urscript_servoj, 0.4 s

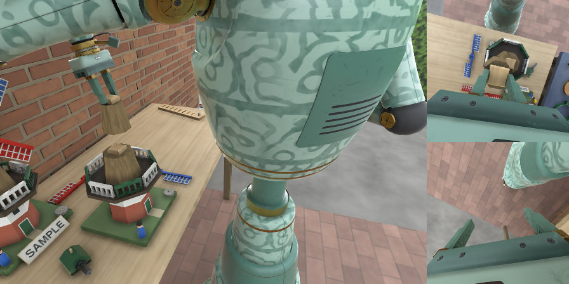R joints -37 -1 18 133 150 120 126, 133 -319 959, -1 0 -100, 0 100 0, 110. L joints 37 72 -40 113 130 -117 120, 331 357 1156, -17 -20 -97, -73 68 -1, 39. Torso joints 547. Base. Camera -411 375 1402, 77 -37 -51, -44 -90 -1
servoj([-0.6456, -0.0092, 0.3110, 2.3195, 2.6133, 2.0860, 2.1972]) # right
rq_move(0) # right
servoj([0.6449, 1.2536, -0.7005, 1.9659, 2.2611, -2.0375, 2.1027]) # left
rq_move(164) # left
set_torso([0.547])
set_base([0.000, 0.000, 0.0000])

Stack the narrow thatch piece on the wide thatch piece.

servoj([-0.6431, -0.0072, 0.3112, 2.3172, 2.6135, 2.0882, 2.1967]) # right
servoj([0.6496, 1.2500, -0.7027, 1.9632, 2.2639, -2.0431, 2.1066]) # left
rq_move(187) # left
set_base([-0.036, 0.020, 0.0232])
